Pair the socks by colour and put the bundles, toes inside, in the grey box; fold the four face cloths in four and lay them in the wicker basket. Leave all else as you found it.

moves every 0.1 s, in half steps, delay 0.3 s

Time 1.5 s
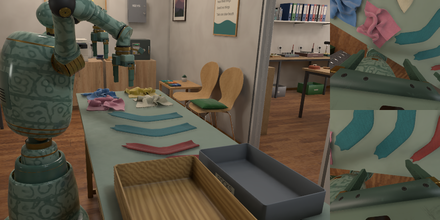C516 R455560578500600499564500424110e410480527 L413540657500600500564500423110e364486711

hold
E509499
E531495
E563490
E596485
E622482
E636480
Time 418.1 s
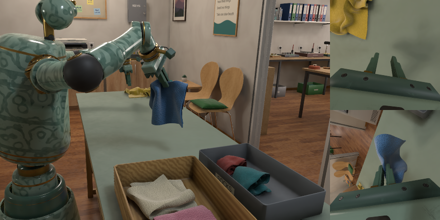C516 R505548514543581539470554421008e448526431 L446586704511599511532507405035e369545686

R543496425499520498500
R543496422499520498500
R543496422500520500500
R541496422500518500500
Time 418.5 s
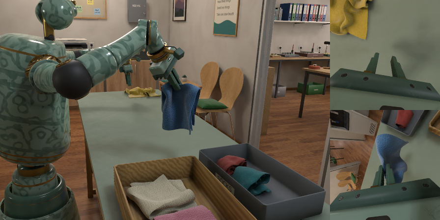C516 R515547497548582532460553425007e443529427 L446586704511599511532507405035e369545686

R539498423499518498500
R539498423500520497500
R538498422502518496500
R538498422502516496500
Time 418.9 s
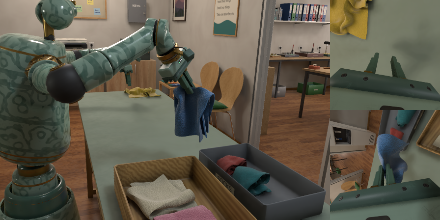C516 R524547480552582525450553431007e441531426 L446586704511599511532507405035e369545686

R538500422503516495500
R538500422503518495500
R536500420502518493500
R538500422502516493500
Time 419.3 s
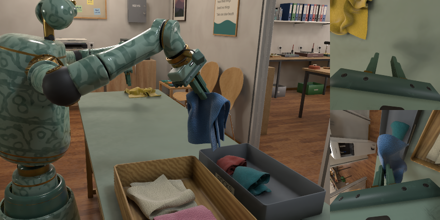C516 R532547462556580520444555438007e440532425 L446586704511599511532507405035e369545686

R538502422503516495500
R538502422503518495500e507490505 Le501500502
R538502422503518495500
R536500420502516493500
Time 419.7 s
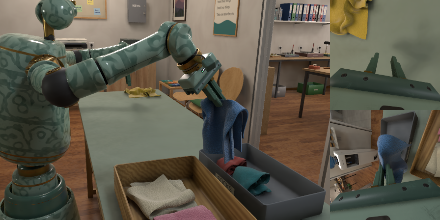C516 R541548445561578514439558446007e441532425 L446586704511599511532507405035e369545686

R536506420502516493500
R538504422503518495500
R538504422503518495500
R534504427502516493500
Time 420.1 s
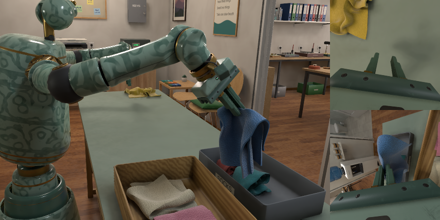C516 R549549427565575509435561455007e444530428 L446586704511599511532507405035e369545686

R521502455500512494500
R508498485
hold
hold
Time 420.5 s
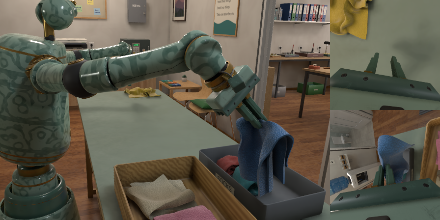C516 R556550411569573503433565463007e452528433 L446586704511599511532507406035e369545686

hold
hold
hold
E489499
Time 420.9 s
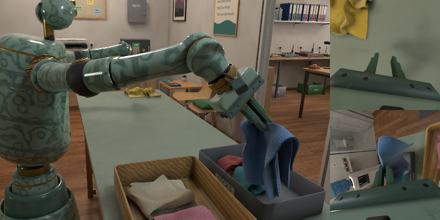C516 R556550411569572501433565464007e452528433 L446586704511599511532507405035e369545686

E465497
E435494
E404491
E377489
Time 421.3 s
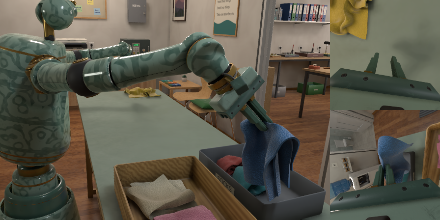C516 R556550411569572502433565464007e452528434 L446586704511599511532507405035e369545686

E357487
E346485
E343485
E350486
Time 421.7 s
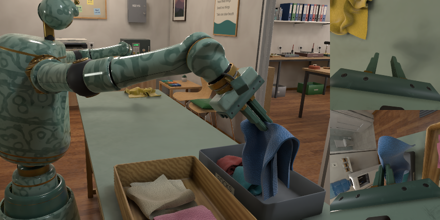C516 R556550411569572502433565464007e452528434 L446586704511599511532507405035e369545686

E365487
E390490
E420492
E453496
